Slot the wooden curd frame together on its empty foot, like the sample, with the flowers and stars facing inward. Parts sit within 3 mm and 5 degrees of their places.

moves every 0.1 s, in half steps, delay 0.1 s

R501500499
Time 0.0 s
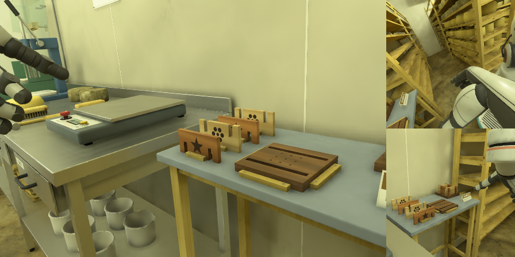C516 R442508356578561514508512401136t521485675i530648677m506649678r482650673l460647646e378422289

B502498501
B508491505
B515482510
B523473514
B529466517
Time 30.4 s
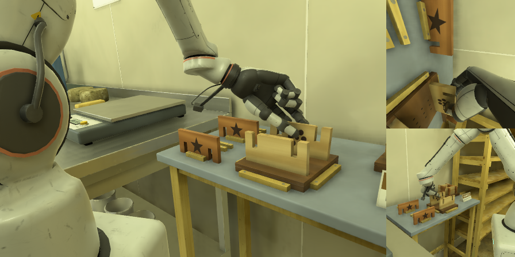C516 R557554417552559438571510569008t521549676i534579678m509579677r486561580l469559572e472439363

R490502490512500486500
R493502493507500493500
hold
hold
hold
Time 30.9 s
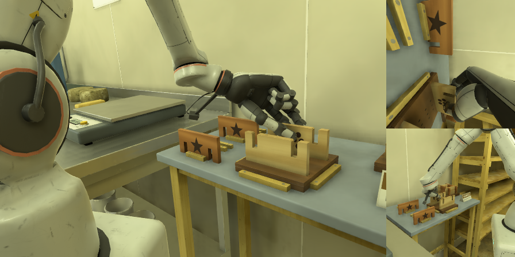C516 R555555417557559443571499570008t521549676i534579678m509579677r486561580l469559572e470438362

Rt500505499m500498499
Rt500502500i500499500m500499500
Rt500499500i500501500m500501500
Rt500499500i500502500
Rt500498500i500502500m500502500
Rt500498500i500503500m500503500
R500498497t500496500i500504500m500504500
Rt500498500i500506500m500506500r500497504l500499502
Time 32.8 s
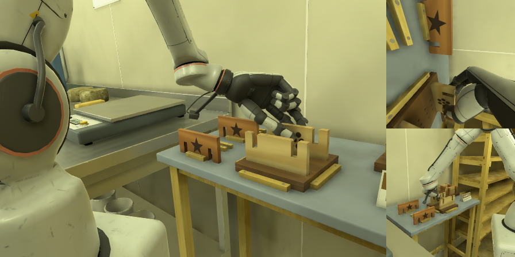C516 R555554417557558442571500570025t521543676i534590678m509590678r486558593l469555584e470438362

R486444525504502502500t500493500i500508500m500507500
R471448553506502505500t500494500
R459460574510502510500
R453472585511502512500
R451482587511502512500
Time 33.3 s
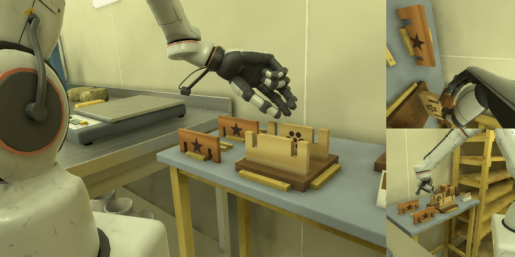C516 R549541428554564445572500569041t521535676i534598678m509598678r486557593l469555584e466435359

R451492587511502509500
R451498587513500511500
R451506587513500511500
R455510581513502511500
R465518564509502509500
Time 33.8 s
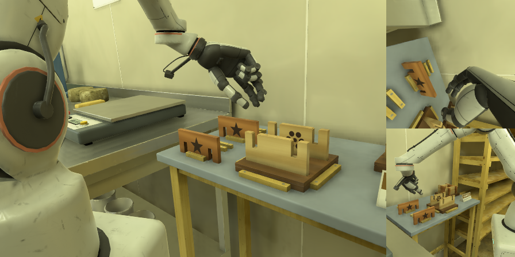C516 R535540452546574451573500568042t521535676i534598678m509598678r486557593l470555584e463441369

R479520540506500505500
R490518517
R498510504
R500504497503500500500
hold
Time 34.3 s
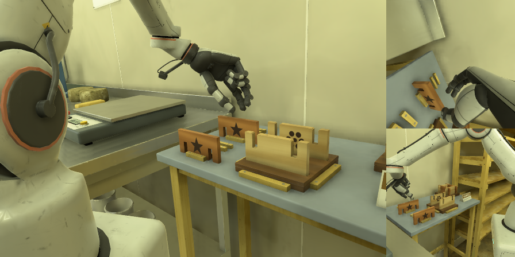C516 R529545463542578454574500568042t521535676i534598678m509598678r486557593l470555584e462447376

hold
hold
R502510499t500501500i500499500
R500524500t501505500i499497500m500498500r500500499l501500499
R499536498t500502500i500498500r500500501l501500501
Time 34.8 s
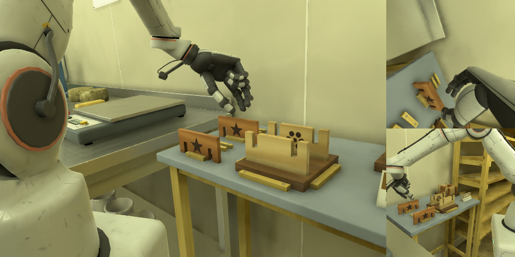C516 R529546463542579455574500568042t521535676i534598678m509598678r486557593l470555584e462447376

R499540498t500504500i500495500m500496500r500500501
R499538498t500503500i500495500m500496500l500500501
R497532500i500495500m500496500
R497524500t500503500i500495500m500496500
R499516498t500503500i500495500m500496500
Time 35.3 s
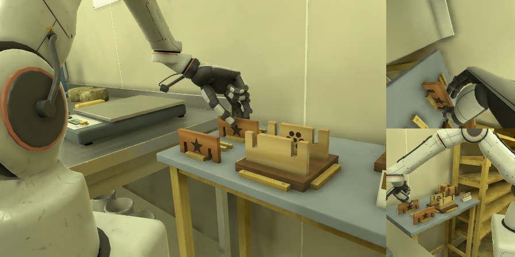C516 R529557464542578454574500568030t522541676i534591678m509593678r486557594l470555585e463451380

Rt500503500i500495500m500496500
Rt500504500i500494500m500496500
R500498497i500494500m500496500
Rt499504500i500494500m500495500
Rt499504500i500494500m500495500
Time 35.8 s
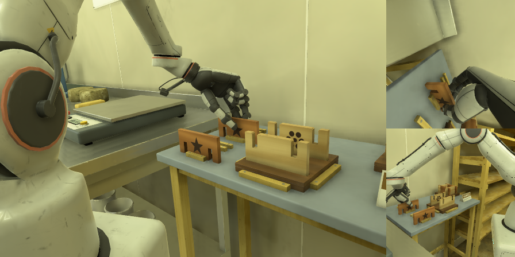C516 R528559464542579454574500568019t522545676i534584678m509587678r486557594l470555585e463452380

Rt500504500i500494499m500495500
Rt500499500i500499499m500495500
Rt500499500m500495500
Rm500495500
Rm500498500
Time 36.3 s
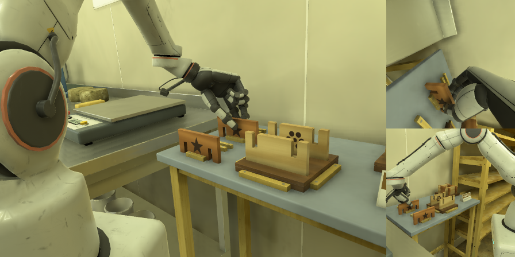C516 R528559464542579454574500568011t521547677i534579678m509579678r486557594l470555585e463452380

Rt501507499i499498500m500499499r500500499l500500499
Rt501512497i499496499m499498498r500500496l501500496
Rt501514496i499494498m499495497
Rr500500496l501501496
Ri499493498m500493497r500500496l501501496
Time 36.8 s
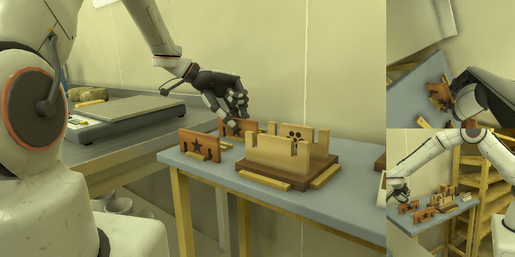C516 R528559464542579454574500568008t521549676i534579678m509578678r486557591l470555582e463452380

Rr500500496
Rr500501496l500501497
R500496497i498494498r499501496l500501497
R500482497t501510497i498495498r499501496l500501497
R500464497m499495498r499501496l500501497
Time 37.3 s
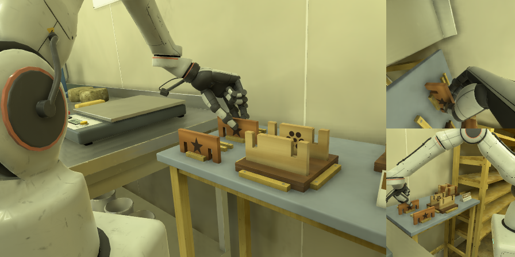C516 R529559464542579455574500568007t521549676i534578678m509578678r486557585l470557576e463452380

R503444493500504500500t501509498l500501497
R507430485500510500500i499496499r500502498l500501498
R513420471500520500500t501508498l500501499
R521422458500530500500m500496498r500502499
R526434450498536501500r499502499
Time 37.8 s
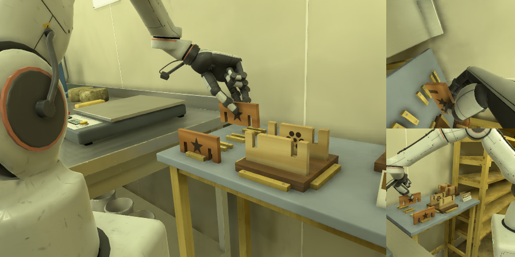C516 R530544460538579452579499562008t521549677i533578678m509577678r486559580l469559573e463446375

R528446446498538501500
R526462444498538501500t500508498
R527470441497538500500r500501499
R527478441497538500500
R526482444497538500500
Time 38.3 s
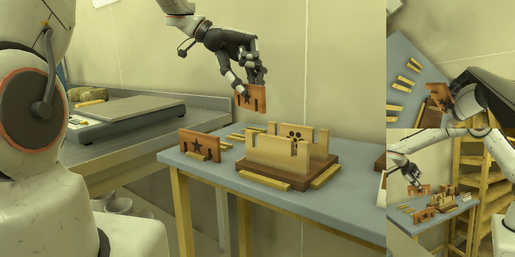C516 R536530445519579442595500531008t521549677i533578678m509578678r485561580l469559572e467445373

R528488443497538500500
R529492440497540500500
R529496440497538500500
R529498440497538500500
R527502441497538500500
